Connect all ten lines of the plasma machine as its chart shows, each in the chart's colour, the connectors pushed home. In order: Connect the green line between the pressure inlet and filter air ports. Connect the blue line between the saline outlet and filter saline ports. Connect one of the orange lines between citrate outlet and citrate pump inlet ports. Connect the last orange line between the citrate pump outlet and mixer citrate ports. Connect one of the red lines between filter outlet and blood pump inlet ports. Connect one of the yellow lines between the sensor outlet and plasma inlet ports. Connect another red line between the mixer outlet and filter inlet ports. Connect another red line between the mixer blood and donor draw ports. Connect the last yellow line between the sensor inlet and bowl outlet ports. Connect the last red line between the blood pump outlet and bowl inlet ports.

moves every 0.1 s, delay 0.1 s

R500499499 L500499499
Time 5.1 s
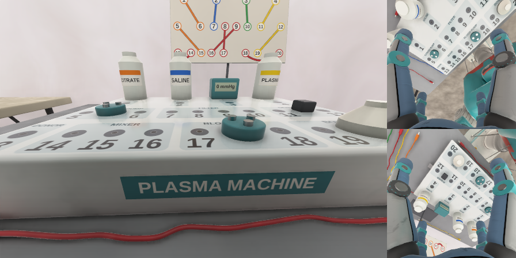C521 R560432292500600499400500503126t500427623i572500623m500572623r428500623e609406246 L501431311500600500600500496126t500573623i573500623m500427623r427500623e452403264 E503522

R500497499e502501503 L500497499
R500492498e505503510 L500492498e495497506
R500486498e507501514 L500486498e493493509
R500481499e506495514 L500480499e495488508
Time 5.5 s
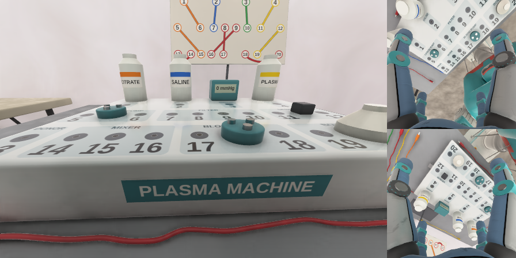C521 R560432292500600499400500503126t500427623i572500623m500572623r428500623e610408248 L501431311500600500600500496126t500573623i573500623m500427623r427500623e451404265 E503522

R500476498501500500500e503490513 L500476498501500500500e497485507
R500472498e500488512 L500472498e501486507
R500474499e498486508 L499473499e503487505
R500479500e499483503 L500479500e502486503
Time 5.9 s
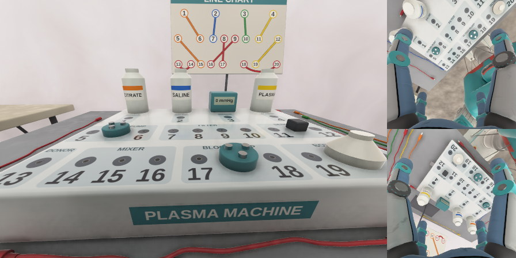C521 R560431292500600500400500503126t500427623i572500623m500572623r428500623e611414254 L501429311500600501600500496126t500573623i573500623m500427623r427500623e450408268 E503522

R500480499e499481500 L501481499e501485503
R500479499e499479498 L500479499e501484502
R500479499e498479498 L500478499e502484502
R500480499e499480499 L500480499e501484502
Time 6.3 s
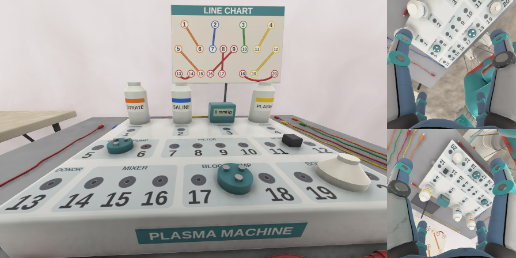C521 R560431292500600500400500503126t500427623i572500623m500572623r428500623e611415254 L501429311500600501600500496126t500573623i573500623m500427623r427500623e451410270 E503522

R500481499e500482500 L500482499e500484502
R500480500e499481500 L500480500e501485502
R500480500e499480499 L500479500e502485502
R500480499e499480499 L500479499e501484502
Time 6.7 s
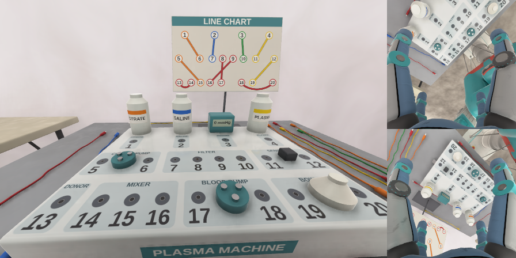C521 R561431293500600500400500503126t500427623i572500623m500572623r428500623e610415254 L501430311500600501600500496126t500573623i573500623m500427623r427500623e452412271 E503522

R499480499e499481500 L500481499e500484502
R499480499e499481500 L500481499e501484502
R500481499e500482500 L500481499e501484502
R501481499e500482500 L500481500e501485503
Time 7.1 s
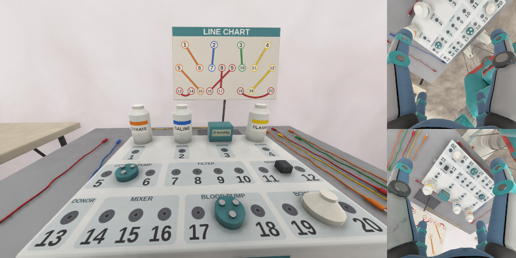C521 R560432293500600500400500503126t500427623i572500623m500572623r428500623e610415253 L501430312500600501600500496126t500573623i573500623m500427623r427500623e452414271 E503522

R500482500499500500500e500482500 L500482500e500484503
R500486500e501483500 L500486499499500500500e496483502
R500491499e503488500 L500491500e496487502
R500496499 Le498495501
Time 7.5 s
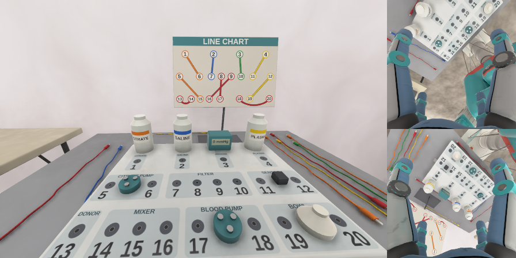C521 R560434293500600499400500503126t500427623i572500623m500572623r428500623e610416253 L501432312500600500600500496126t500573623i573500623m500427623r427500623e452415272 E503522

hold
hold
hold
hold
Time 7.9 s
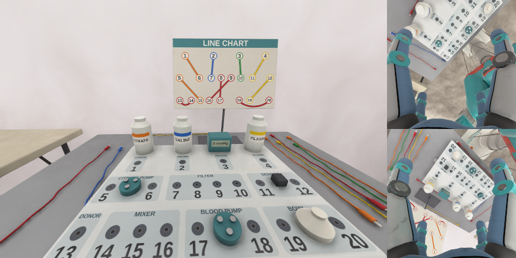C521 R560434293500600499400500503126t500427623i572500623m500572623r428500623e611415253 L501433312500600500600500496126t500573623i573500623m500427623r427500623e451414273 E503522

E496503
E482511
E466521
E463523
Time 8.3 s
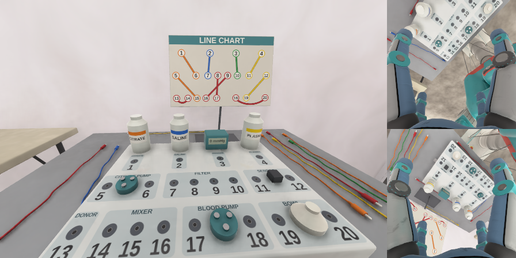C522 R558434296500600499400500499126t500427623i572500623m500572623r428500623e609415258 L497432312500600500600500500126t500573623i573500623m500427623r427500623e450414271 E500523

hold
hold
hold
hold
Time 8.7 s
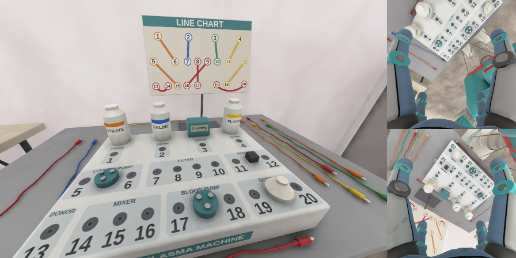C526 R550432301500600499401500488126t500427623i572500623m500572623r428500623e605413270 L488430311500600500599500511126t500573623i573500623m500427623r427500623e445412265 E494527

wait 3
E502505
E510523
E519545
E524557
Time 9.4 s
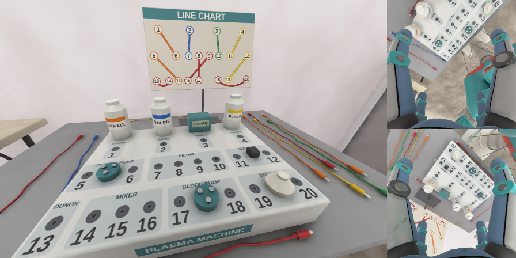C529 R551431301500600499401500490126t500427623i572500623m500572623r428500623e606412268 L490429312500600500600500509126t500573623i573500623m500427623r427500623e446411266 E495530

E520547
hold
hold
hold
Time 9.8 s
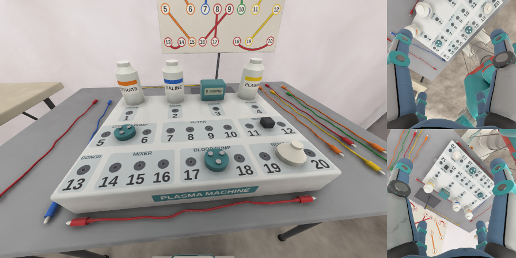C540 R557427298500600499400500498126t500427623i572500623m500572623r428500623e609408261 L497425314500600500600500501126t500573623i573500623m500427623r427500623e449407272 E500541

hold
hold
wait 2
B501500493
B502500478
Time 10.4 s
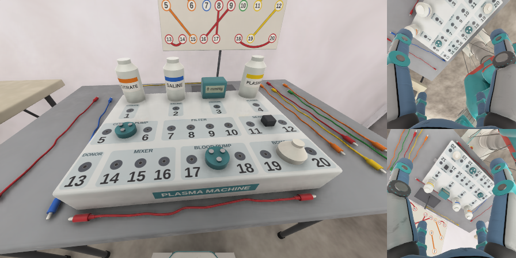C540 R557427298500600499400500498126t500427623i572500623m500572623r428500623e609408261 L497425314500600500600500501126t500573623i573500623m500427623r427500623e449407273 E500541

B503500459
L502498498 B504498448
R502499499 B505497446
R501499501500501500500 B505495452
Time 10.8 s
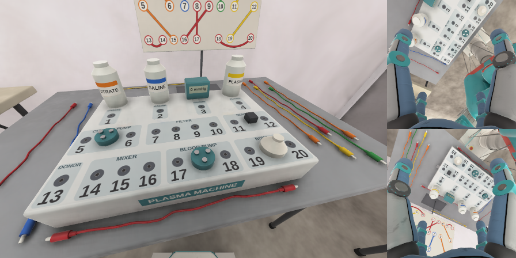C540 R557426298500600499400500498126t500427623i572500623m500572623r428500623e608408263 L497425314500600500600500501126t500573623i573500623m500427623r427500623e448407272 E500541

B504494466
L499499499 B502492487
R498499499 L498499499 B509491500
B522491501
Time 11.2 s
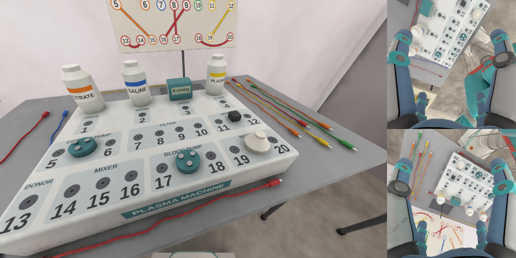C540 R557427298500600499400500499126t500427623i572500623m500572623r428500623e609408261 L497425314500600500600500501126t500573623i573500623m500427623r427500623e449407272 E500541

R502500503500499500500 L502500502 B532491512
B531493520
B520493521
B508493527
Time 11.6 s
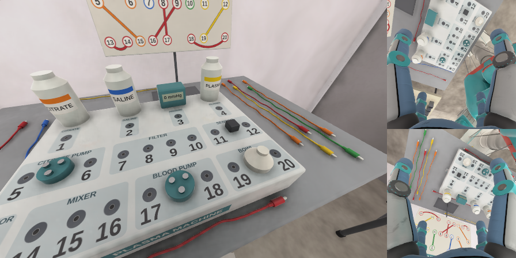C541 R558427299500600499400500498126t500427623i572500623m500572623r428500623e609408257 L497426315500600499600500501126t500573623i573500623m500427623r427500623e449407270 E500541

R499495487 L500494487 B503494529
B502496532
B502496547
R498502508 L497503508 B502496559
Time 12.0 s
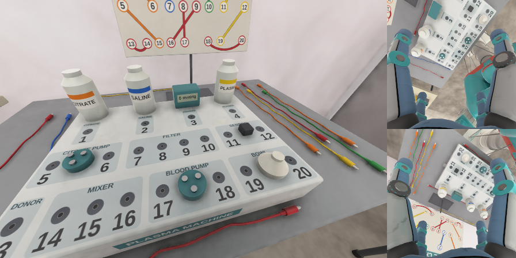C540 R557426298500600500400500498126t500427623i572500623m500572623r428500623e610408259 L497425314500600501600500501126t500573623i573500623m500427623r427500623e450407274 E500541

B502496565
B501499557
L501498498 B501502547
B501503536
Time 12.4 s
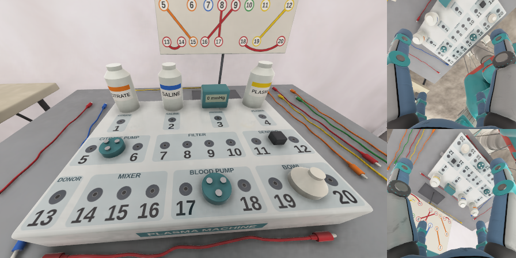C540 R557426298500600500400500498126t500427623i572500623m500572623r428500623e610408260 L497425314500600500600500501126t500573623i573500623m500427623r427500623e450407274 E500541

B501504521
hold
R502498496 L502498497
hold
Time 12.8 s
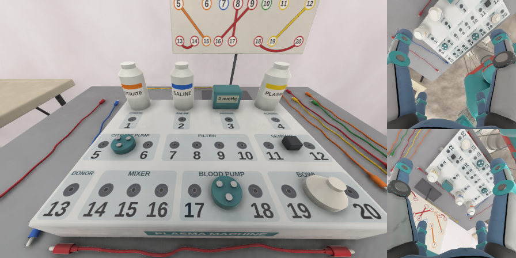C540 R557427298500600499400500498126t500427623i572500623m500572623r428500623e609408261 L497425314500600500600500501126t500573623i573500623m500427623r427500623e449407272 E500541

hold
hold
hold
hold
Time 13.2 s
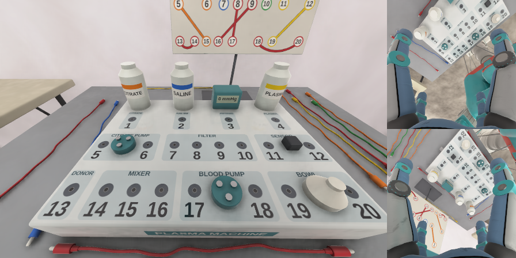C540 R557427298500600499400500498126t500427623i572500623m500572623r428500623e609408261 L497425314500600500600500501126t500573623i573500623m500427623r427500623e449407272 E500541

R502504501501499500500 L500501498501502500500 B500500500
R506510505502498499500t500504500i496500500m500496500r504500500e507503497 L499505499501505500500t500496500i496500500m500504500r504500500
R511519510504496498500t500512500i488500500m500488500r512500500e512506496 L498511500502508499500t500488500i488500500m500512500r512500500
R515528514506495498500e517512497 L498516499503512498500t500488500i488500500m500512500r512500500
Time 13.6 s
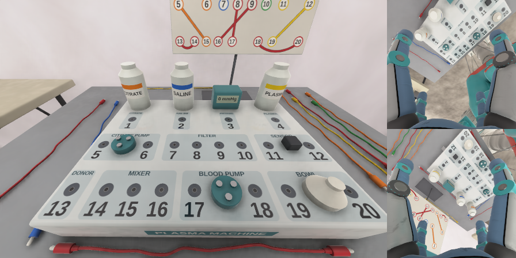C540 R559430300501600502400501496126t500430623i570500624m500570624r430500624e611409260 L497427314500600501600500496126t500570623i570500623m500430623r430500623e447407273 E500541

R519536517507494497500t500510499i490500499m500490499r510500499e521517498 L497519499503515498500t500490500i489500500m500511500r511500500
R521540520508492497500t500507499i490500499m500490499r510500499e522520497 L497521499503517498500t500494500i489500500m500511500r511500500
R523541521509492497500t500506500i489500500m500489500r511500500e522521496 L497523499504518498500t500495500i489500500m500511500r511500500
R523541520509492497500t500505500i488500500m500488500r512500500e521521495 L496523498504518498500t500495500i489500500m500511500r511500500
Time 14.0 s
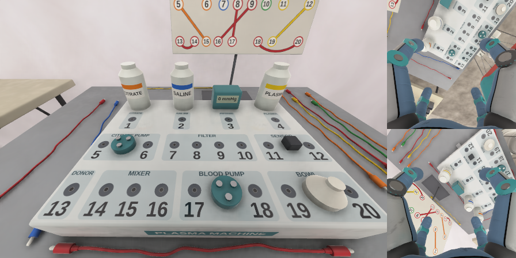C540 R568447309504599513401506486099t500443623i555500623m500555623r445500623e619415259 L496436314504600506596498472099t500557624i555500624m500445624r445500624e437408276 E500541

R524541520508492497500t500505500i487500500m500487500r513500500e520520494 L496523498504517498500t500494500i489500500m500511500r511500500
R525542520508492496500t500507500i488500500m500488500r512500500 L497523499504517498500t500493500i489500500m500511500r511500500
R524541520509492496500t500508500i488500500m500488500r512500500 L497523499504518498500t500492500i488500500m500512500r512500500
R524541520509492497500t500509500i488500500m500488500r512500500 L496523499504518499500t500491500i488500500m500512500r512500500
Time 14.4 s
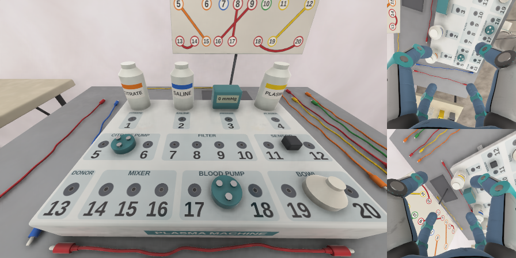C540 R578465318507596526404514475077t500450623i541500623m500541623r459500623e628424257 L494447314509599511585498448079t500550624i542500624m500458624r458500624e427411279 E500541

R525541520508493497500t500509500i489500500m500489500r511500500 L496523499504517499500t500491500i488500500m500512500r512500500
R525541520508493497500t500512500i495500500m500495500r505500500 L497523499504517498500t500489500i494500500m500506500r506500500
R525542521509492497500t500512500i496500500m500496500r504500500 L497523499504518498500t500488500i494500500m500506500r506500500
R524542521509492496500t500506500e509514495 L496523499504518498500t500490499i498500499m500502499r502500499
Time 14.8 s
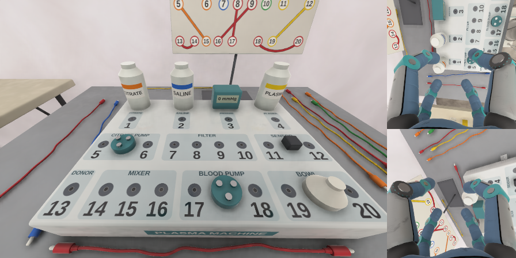C540 R589484328507592539408521466054t500463623i531500623m500531623r469500623e634433254 L493458314514598514568501427056t500538624i531500624m500469624r469500624e419417282 E500541

R524541520509492496500t500510497i481500494m500481494r519500494 L497523499504517498500t500489497i481500494m500519494r519500494
R525541520509492497500t500503500i499500500m500499500r501500500 L496523499504517498500t500496500i498500500m500502500r502500500
R526542520508492497500t500511497i486500495m500486495r514500495 L497523499504518498500t500489496i485500494m500515494r515500494e486514504
R525542521508492497500t500500501i508500502m500508502r492500502 L497523499504518498500t500500501i507500502m500493502r493500502
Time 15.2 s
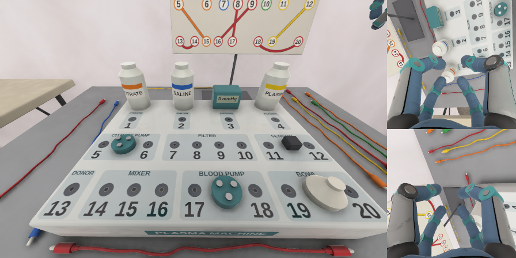C540 R600504338506586551414530458037t500472622i522500621m500522621r478500621e638440253 L492469314521597516546504411036t500527622i522500622m500478622r478500622e412424285 E500541

R524541521509493497500 L496523499503517498500t500502501
R525541520509493496500t500496502 L496523500504517498500
R525540521509492496500 L497523500504517499500
R525541521509492497500 L497523499504518499500
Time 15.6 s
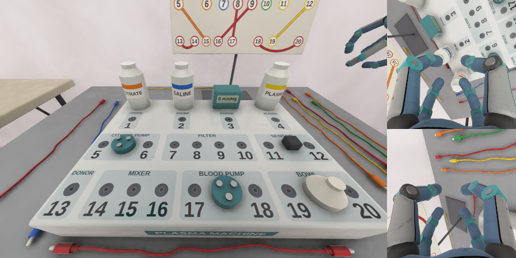C540 R611522348503578562421540453042t500472623i528500623m500528623r472500623e640448255 L490479315528595515521509403041t500527623i526500623m500474623r474500623e407431286 E500541

R525542521508492497500 L497523499504518498500
R525541521508492497500 L496522499504517498500
R525540521507494497500 L496522499504517498500
R525540520505496498500 L497523499504518498500
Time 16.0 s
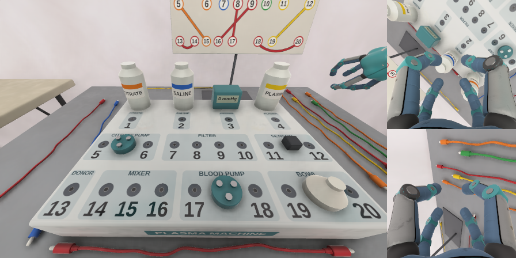C540 R622542358498570571429549450044t500471623i529500623m500529623r471500623e639460261 L489490315533593513495515401042t500528623i527500623m500473623r473500623e402439288 E500541

R522536519504497499500 L497523499504518498500e491516501
R519531516 L496523500504517498500
R514521512 L496523499504517498500
R509512508 L496523499504517499500
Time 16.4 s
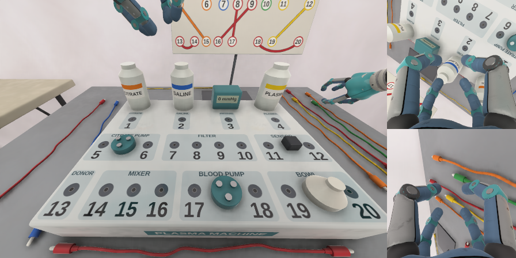C540 R630558366496567574432552449044t500471623i529500623m500529623r471500623e633474269 L488501315539592508469522407042t500528623i527500623m500473623r473500623e398447289 E500541

R504504503 L497523499504518499500
R501500500 L497523499504518498500
L497520500504516498500
L497517500503513499500
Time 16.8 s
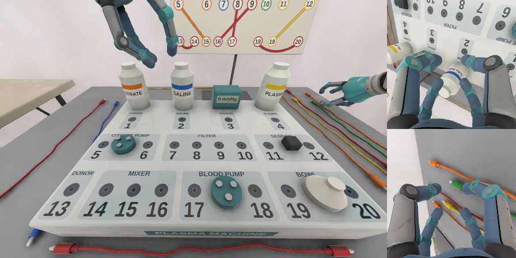C540 R632560368496567574431552449044t500471623i529500623m500529623r471500623e630477272 L486512315543590503446528420042t500528623i527500623m500473623r473500623e396456289 E500541

L499512499502509499500
L500507499502506499500
L500502499
L500500499500501500500
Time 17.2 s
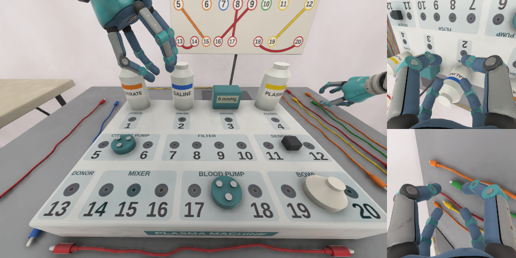C540 R632560368496567574431552450044t500471623i529500623m500529623r471500623e630477272 L486517315544590501437531429042t500528623i527500623m500473623r473500623e395461289 E500541

hold
hold
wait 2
R501498499 L500497499
R501497498 L500497498
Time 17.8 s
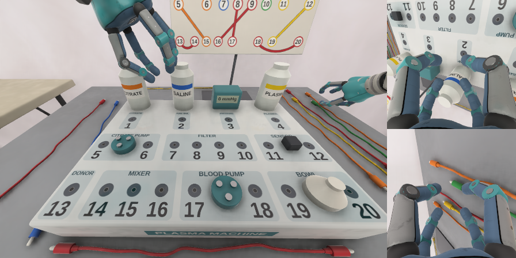C540 R632560368496567574431552450044t500471623i529500623m500529623r471500623e630477272 L486517315544590500437531429042t500528623i527500623m500473623r473500623e395461289 E500541

hold
hold
hold
R499503504t500504500i497500500m500497500r503500500
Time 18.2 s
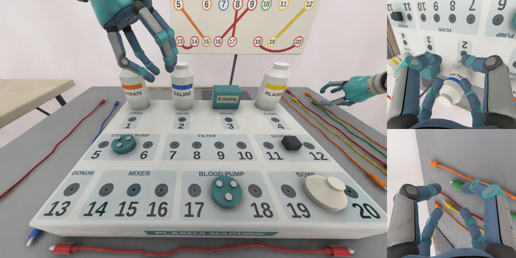C540 R632560367497567574431552450044t500471623i529500623m500529623r471500623e631477271 L486517315544590500437531429042t500528623i527500623m500473623r473500623e395461289 E500541

R498506509499501499500t500505500i496500500m500496500r504500500
R498509514499502499500m500496500r504500500
R498511517499502499500t500503499i496500499m500496499r504500499
R498512514t500509496i487500495m500487495r513500495 L500498499
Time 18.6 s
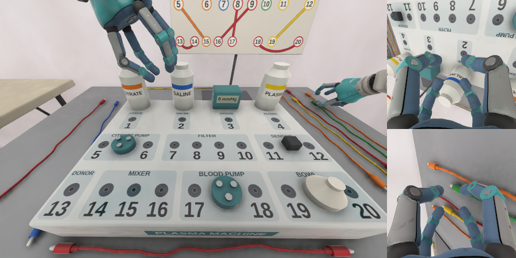C540 R631564372498568573431552450036t500476623i525500623m500525623r475500623e626479276 L486517315544590500437531429042t500528623i527500623m500473623r473500623e395461289 E500541

R499510509500501500500t500504499i496500499m500496499r504500499
R500509503t500509496i488500495m500488495r512500495
R500506501t500495502i506500503m500506503r494500503
R500503501
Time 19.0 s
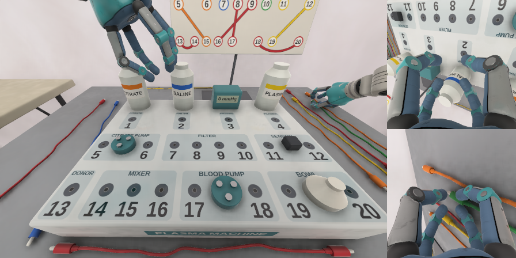C540 R631569375499568573431552451018t500484620i516500619m500516619r484500619e617485282 L486517315544590500437531429042t500528623i527500623m500473623r473500623e395461289 E500541

Rt500493503i510500505m500509504
Ri510500504
Rt500503501i502500503m500499502r503500501
Rt500505500i498500501m500498501r505500500 L500499500
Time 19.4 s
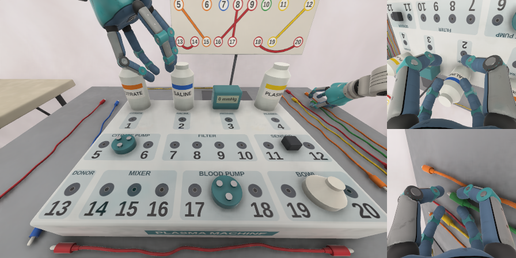C540 R631569376500568573430552451030t500477623i520500622m500521622r477500623e616486283 L486517315544590500437531429042t500528623i527500623m500473623r473500623e395461289 E500541

R501502499t500505500i497500501m500497501
Rt500505500i495500500m500495500r506500500
Rt500505500i496500500m500496500r505500500
Rt500505500i501500500m500501500r505500500
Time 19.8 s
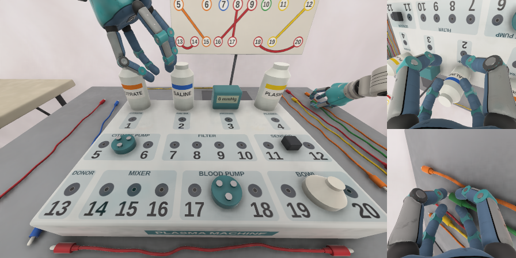C540 R631569376500568573430552451020t500483623i516500623m500517623r482500623e616486283 L486517315544590500437531429042t500528623i527500623m500473623r473500623e395461289 E500541

Rt500505500i501500500r506500500
Rt500505500r506500500
Rt500505500r506500500
Rt500505500r506500499
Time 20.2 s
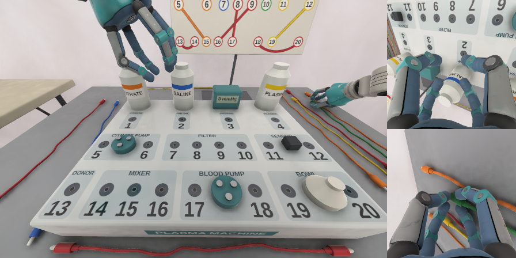C540 R631569376500568573430552451015t500489623i516500623m500518623r489500624e616486283 L486517315544590500437531429042t500528623i527500623m500473623r473500623e395461289 E500541

Rt500505500r506500499
Rt500505500r506500500
Rt500506499r506500500
Rt500507499r508500501
